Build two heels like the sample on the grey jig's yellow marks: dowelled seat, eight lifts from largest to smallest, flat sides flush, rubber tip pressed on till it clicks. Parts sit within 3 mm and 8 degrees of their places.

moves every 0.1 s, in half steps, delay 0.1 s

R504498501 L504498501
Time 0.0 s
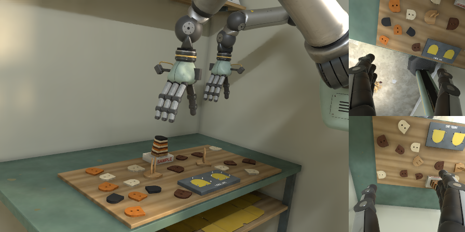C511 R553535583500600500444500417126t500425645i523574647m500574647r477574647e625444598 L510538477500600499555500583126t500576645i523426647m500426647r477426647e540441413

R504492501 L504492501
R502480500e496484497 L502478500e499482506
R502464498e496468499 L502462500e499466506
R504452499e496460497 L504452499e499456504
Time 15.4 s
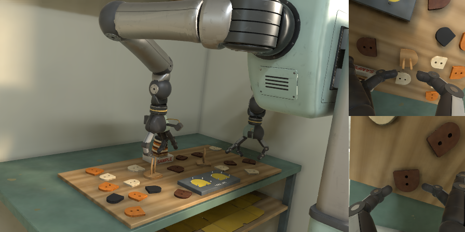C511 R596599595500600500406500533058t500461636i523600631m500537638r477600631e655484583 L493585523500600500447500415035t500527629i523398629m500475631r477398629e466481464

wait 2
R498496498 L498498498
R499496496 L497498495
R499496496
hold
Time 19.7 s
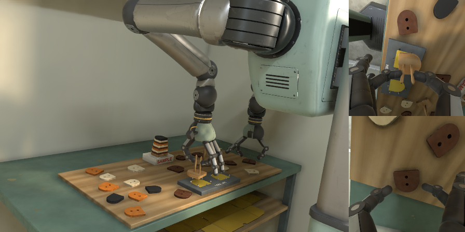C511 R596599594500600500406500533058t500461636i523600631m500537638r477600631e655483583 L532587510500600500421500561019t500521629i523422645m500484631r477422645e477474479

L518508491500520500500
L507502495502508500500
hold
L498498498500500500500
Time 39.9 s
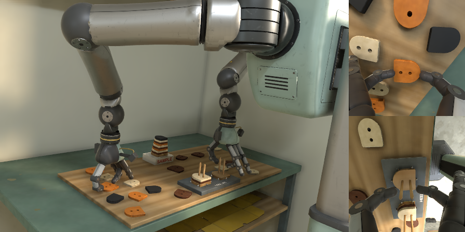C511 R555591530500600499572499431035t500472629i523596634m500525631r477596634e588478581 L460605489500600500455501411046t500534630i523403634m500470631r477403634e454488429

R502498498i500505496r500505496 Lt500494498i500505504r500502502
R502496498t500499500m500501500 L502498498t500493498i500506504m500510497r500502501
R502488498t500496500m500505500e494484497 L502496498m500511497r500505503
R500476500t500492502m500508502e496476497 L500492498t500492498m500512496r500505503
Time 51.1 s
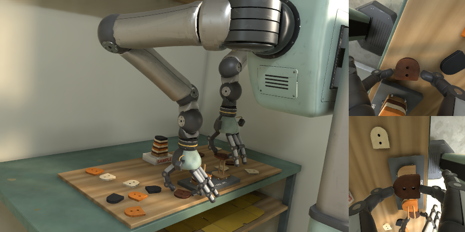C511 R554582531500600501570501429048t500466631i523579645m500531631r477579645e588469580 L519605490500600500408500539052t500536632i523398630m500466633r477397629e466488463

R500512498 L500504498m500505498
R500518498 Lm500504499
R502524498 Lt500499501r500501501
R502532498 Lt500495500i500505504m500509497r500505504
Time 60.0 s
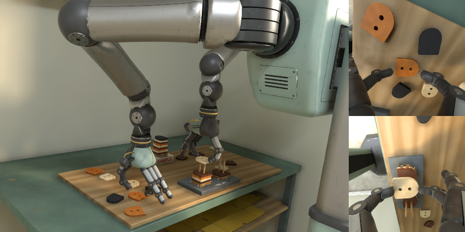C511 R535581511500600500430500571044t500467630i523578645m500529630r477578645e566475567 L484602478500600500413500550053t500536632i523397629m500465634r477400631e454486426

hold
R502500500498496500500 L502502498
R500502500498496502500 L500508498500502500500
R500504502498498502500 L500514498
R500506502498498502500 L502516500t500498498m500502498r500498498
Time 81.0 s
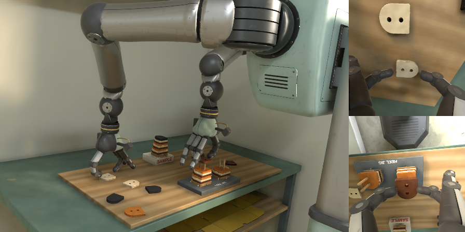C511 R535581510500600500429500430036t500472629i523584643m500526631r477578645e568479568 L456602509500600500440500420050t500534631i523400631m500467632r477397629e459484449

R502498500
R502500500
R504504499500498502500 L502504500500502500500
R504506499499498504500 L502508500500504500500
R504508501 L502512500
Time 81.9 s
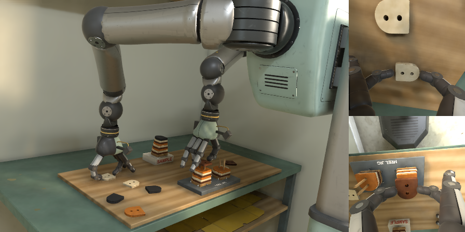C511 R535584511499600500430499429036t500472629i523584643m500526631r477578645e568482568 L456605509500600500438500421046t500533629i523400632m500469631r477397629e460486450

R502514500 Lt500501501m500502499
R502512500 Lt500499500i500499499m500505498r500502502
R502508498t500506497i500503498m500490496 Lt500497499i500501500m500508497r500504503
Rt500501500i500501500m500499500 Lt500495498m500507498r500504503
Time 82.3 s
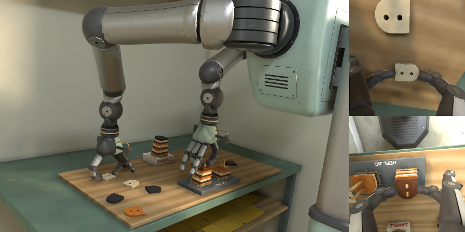C511 R535587511499600500430499429036t500472629i523584643m500526631r477578645e568484568 L456605510500600500438500421043t500532630i523401632m500471630r477398629e460486450

Rt500499500m500501500 L500498498m500506499r500503503
Li500498498r500504503
Rt500498500m500502500 L502498498r500505504
Rt500496500i500507496m500504500r500509495 Li500497498m500508498r500504503
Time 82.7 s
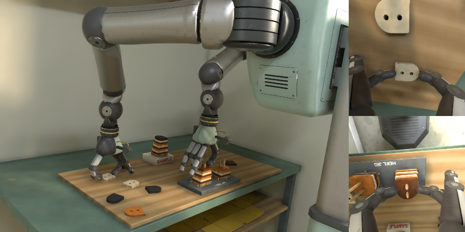C511 R535588510499600500430499429037t500472629i523584643m500527631r477578645e568484568 L456605509500600500438500421041t500531629i523406636m500472630r477402633e460486450

Rt500496500i500510493r500516491 Lt500495498i500497498r500504503
Rr500517490 Lt500494498i500498498m500509497r500504502
Ri500509493r500515490
Ri500510492r500510492 Lt500493498i500501501m500511497r500504503
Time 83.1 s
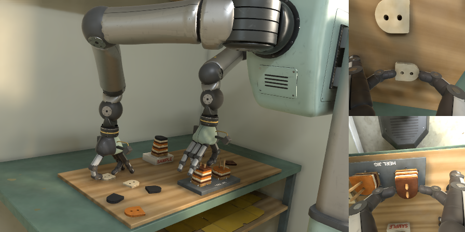C511 R535588510499600500430499429044t500469629i523592638m500530631r477591638e568484568 L456605509500600500438500421041t500531629i523404635m500472630r477408637e459486450

Rr500507495 L502496498t500492497i500505503m500512496r500504503
R504498501 L502494498
R502492500t500498501i500503498m500502501r500502498 L502488500t500491497m500514495r500505503
R502486500t500495504m500505504 L502480500i500506503
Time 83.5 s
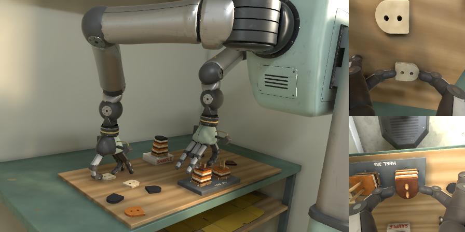C511 R536588511499600500430499429045t500468629i523601631m500531631r477602630e568484568 L456604509500600500438500421041t500531629i523409638m500472631r477410639e459486450

R502476500 L504466501500502500500t500490496i500507504m500515494r500504502
R504466503m500503503 L512448500500506500500t500489496m500516494r500504502
R503466515500498500500 L524430500500514502500i500505503m500517493r500505502
R506478536i500502498 L545418500500524500500t500488495i500505503m500518492r500505502e497442493
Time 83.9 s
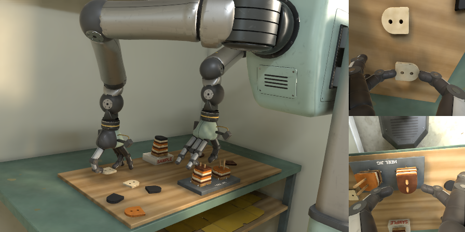C511 R535583511498600500430499429054t500464633i523601631m500536635r477602629e569481569 L456597510500600500437500423041t500531629i523415642m500472631r477415642e458481448

R505490564500496500500 L567418500500538500500
R507496593502494500500 L591430501498554500500i500504502r500503502
R510500614500492500500 L608452501498564500500
R508500632500492500500 L617472503500570500500
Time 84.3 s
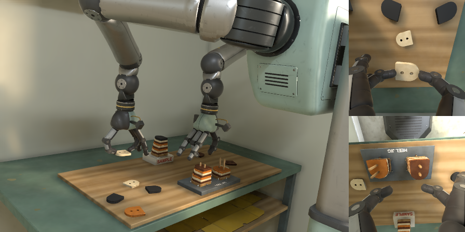C511 R536580524499600500432499427055t500463634i523601631m500536635r477602629e578477576 L470581509500600500417500444041t500531629i523420644m500472631r477420644e458469447

R509502640500492500500e577482535 L622490500500572500500e524484549
R509504640502490498500 L620498500500572500500e532484561
R507514640502490500500 L620498498500574500500e533490563
R509532640502490500500 L620498498500574500500e538498568
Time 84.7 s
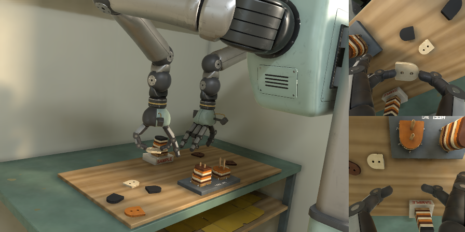C511 R538580554499600500437499422055t500463633i523601631m500536635r477602629e595474584 L495577510499600500400499495041t500531629i523422645m500472631r477421645e463464457

R510548636502490498500 L616502497500572500500e546500571
R508560623500492500500 L606506499500564500500e550502570
R507560607502494500500 L592510499500556498500e550506562
R506550587502494500500 L576516498500546498500e542512550
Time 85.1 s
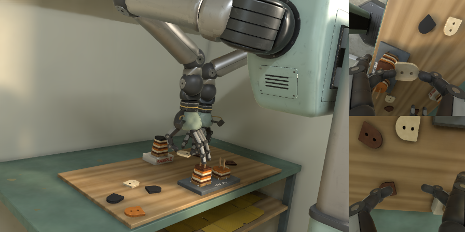C511 R539590584500600499443499418055t500463633i523601631m500536635r477602629e601478586 L521578510499600500412499548041t500531629i523422645m500472631r477421645e473464472

R503536562502494500500 L554516496500534500500
R501522537 L535512496500522498500
R499510518 L519506497500512498500
hold
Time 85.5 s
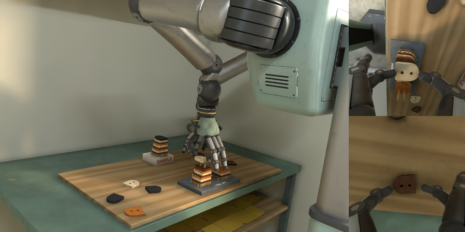C511 R540599599500600499446499416055t500463633i523601631m500536635r477602629e599483585 L534582511500600500428500570041t500531629i523422645m500472631r477421645e481466481

hold
hold
hold
hold
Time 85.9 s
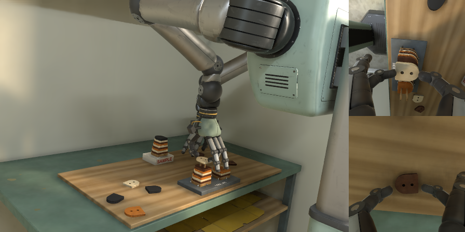C511 R540600600500600500445500416055t500463633i523601631m500536635r477602629e598483585 L534582511500600500430500571041t500531629i523422645m500472631r477421645e482466482

hold
R499498496 L497500495
hold
R499498496
hold
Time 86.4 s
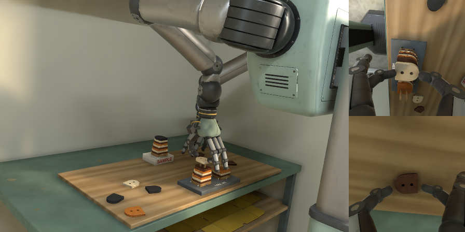C511 R540600600500600500445500416055t500463633i523601631m500536635r477602629e598483585 L534582510500600500430500571041t500531629i523422645m500472631r477422645e481466482

hold
R500502498500498500500 L502502498498500502500
R500508498 L503504496
R500514498 L501508496498500500500
R500516498t500502498i500502498m500498498 L501510496
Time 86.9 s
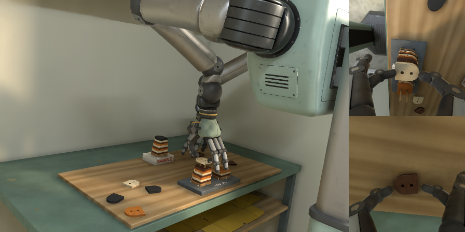C511 R540601600500600500446500416055t500463633i523601631m500536635r477602629e598484584 L534583510500600499430501571041t500531629i523422645m500472631r477422645e482467482

R501512496t500505496m500495496 L500510498
R501504496t500505496m500495496 L500510498
Rm500496497 L500512498
R500498498t500500502i500502498m500497500r500500501 L501510496t500492497m500513495r500501500
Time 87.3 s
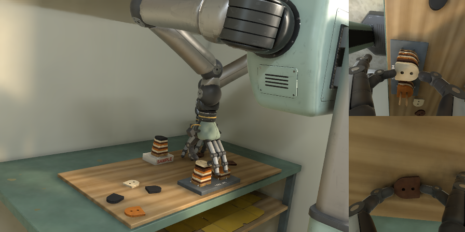C511 R540604600500600500446500416048t500466630i523600631m500532632r477602629e597486584 L534585510500600498430501571041t500531629i523422645m500472631r477422645e482469483

Rt500500503i500500499m500496500r500498502 L501504496t500497499m500505499r500501500
Rt500501502i500499501m500495499r500496504 Lt500501500m500499500r500499500
Rt500502500m500495498r500494505 Lr500499500
Rr500495504 Lt500502500
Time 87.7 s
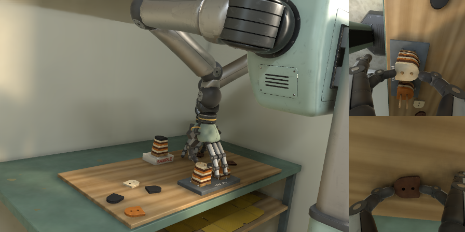C511 R540604600500600500446500416047t500466631i523598633m500531632r477601631e597486584 L534587510500600498430501571041t500531629i523422645m500472631r477422645e482470483

Rt500504497i500500499m500495498r500497502 Lm500498500
Ri500499500r500497502 Lt500503500i500492496m500496500r500492496
Ri500499501 Lt500503501i500486492m500495501r500486492
Ri500497502 Li500486492r500483489
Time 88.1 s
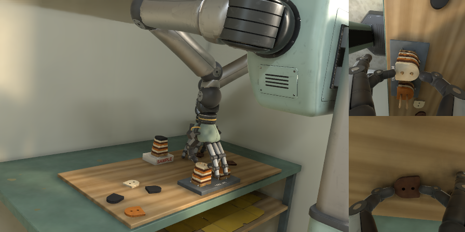C511 R540604600500600500446500416045t500467630i523597633m500530631r477596635e597486584 L534587510500600498430501571045t500533629i523420644m500470631r477420644e482470483

Lt500501501i500487491m500498501r500485489
Li500488491r500489492
L500496498r500493495
R500496498 L500494498
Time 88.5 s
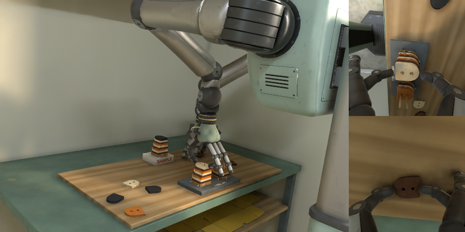C511 R540604600500600500446500416045t500467629i523594636m500530630r477595635e597486584 L534587510500600498430501571050t500535630i523403634m500467632r477401632e482470483

R500494498 L500488498i500498498r500499499
R501490496 L498480498t500498498i500498499m500502498
R501482496t500504498i500499501m500494498r500498501 L497470495t500498500m500501500
R499472496i500498502m500493498r500497502 L493464493500502500500t500497499i500501501m500505499r500499499
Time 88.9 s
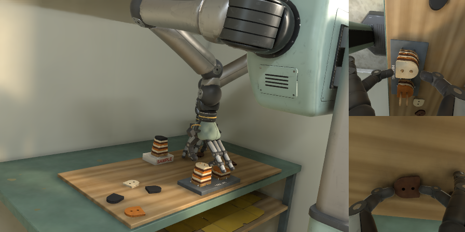C511 R540603600500600500446500416045t500467629i523594636m500530630r477594636e597486584 L534584510500600498430501571049t500535630i523398629m500467632r477399631e482468483

R499454492500496500500t500505498i500496503m500492498r500497502 L476482485500506500500t500500499i500501500m500501499r500498498
R503436482500490500500i500496503m500491498r500497502 L453508477502512500500t500497499m500503499
R507422463500480500500t500506498i500496502m500490497r500496502 L427536464502520500500t500497499i500499499m500505498r500498498e456508453
R511414439500470500500i500496502m500489496r500496503e524438504 L409554455502526498500t500501500i500497497m500501500e439534432
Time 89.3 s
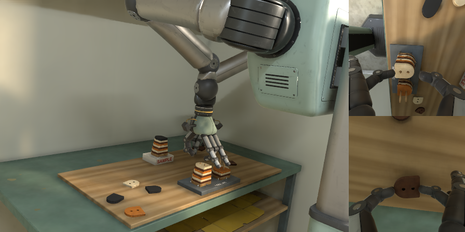C511 R540594599500600500449500414045t500467629i523591638m500530631r477591638e601480585 L529581508499600499433501575045t500533629i523401632m500470631r477400631e478465478

R516422413500454500500t500507497i500496502m500488496r500496502 L397562451502528498500t500499500e426570407
R520438392500442498500e511472498 L396566448504526501500m500499501r500496496e428582393
R524464378498434498500t500508497i500497502m500486495r500496502e501468496 L409558455504524503500e448566405
R525484376498432500500t500509497i500496502r500497502e483468493 L431542467502520502500t500499500e468546429
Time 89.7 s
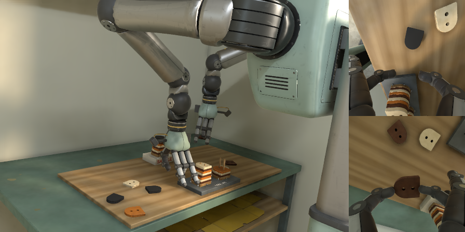C511 R544578581500600501480501402045t500467629i523587640m500530631r477586641e607469586 L507595498500600499450501586042t500531629i523402633m500472630r477400632e463477459

R528494371498430500500i500496502m500485494r500497502 L455528478502512502500e483536450
R529500373498432500500t500510496i500496502m500484494r500496502 L476518487502506502500e489522470
R526504383498436500500 L489506494500504500500
R523508395498442500500t500511496i500496502m500483493r500496502 L498500498
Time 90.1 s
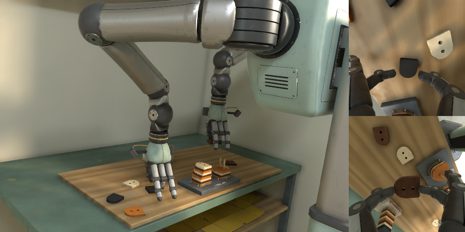C511 R549576554500600501533501405045t500467629i523582643m500530631r477583643e602464584 L496602492500600500459500591041t500531629i523402633m500472631r477400632e458485446

R521514410498450500500
R515516432500464500500
R511514453500476500500
R507508471498486500500
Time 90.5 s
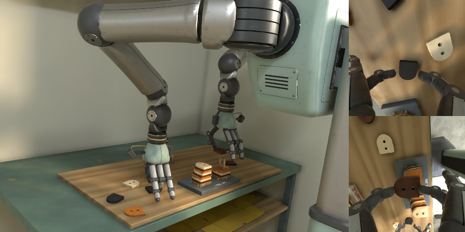C511 R553579534500600501565501424045t500467629i523579644m500530631r477579644e591466581 L495602492500600500460500592041t500531629i523402633m500472631r477400632e458485446

R504504487498492500500
hold
R502498498
hold
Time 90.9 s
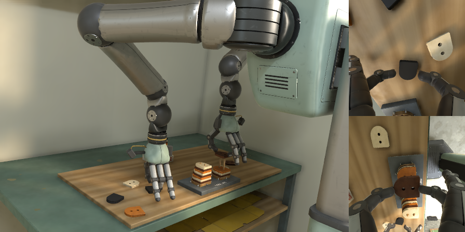C511 R554581531500600500571500429045t500467629i523579644m500530631r477579644e588467580 L495602492500600500460500592041t500531629i523402633m500472631r477400632e458485446

Ri500499501r500499501
hold
R502500500 L502498500
L504498501
R502500500
hold
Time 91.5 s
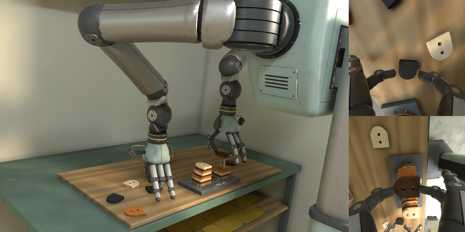C511 R554581531500600500571500429045t500467629i523578645m500530631r477578645e588467580 L496602492500600500460500592041t500531629i523402633m500472631r477400632e458485446

hold
R504504499 L502506500
R504508499498500500500e500502500 L502512500
R504510499 L500512500
R502510498 L500510500t500498500m500502500r500497497
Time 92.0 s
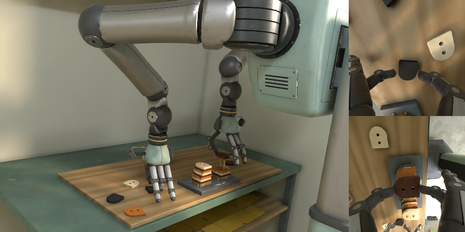C511 R554582531501600499570499429045t500467629i523578645m500530631r477578645e589468580 L496603492500600500460500592041t500531629i523402633m500472631r477400632e458486447

R502510498 L500508498t500494500m500505500
R500512500 L500504498m500505500
R502516500 Lm500505500r500497497
R502522498 Lt500500499m500503498
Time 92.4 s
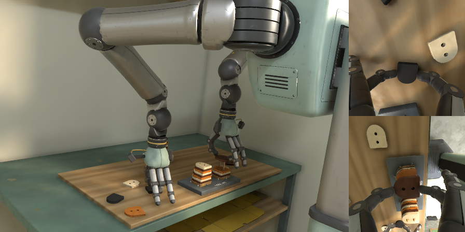C511 R554584531501600499570499429045t500467629i523578645m500530631r477578645e588470580 L495605493500600500460500592035t500527629i523402633m500475631r477401632e458487447

R502528498 Lt500496498i500498499m500510496r500499499
R502530498 Lt500492496i500502501m500515493r500502502
R502526498 Lt500492497i500505503m500513495r500505504
R500516498t500508497m500487495e502524502 L502498498t500495498i500506505m500507497
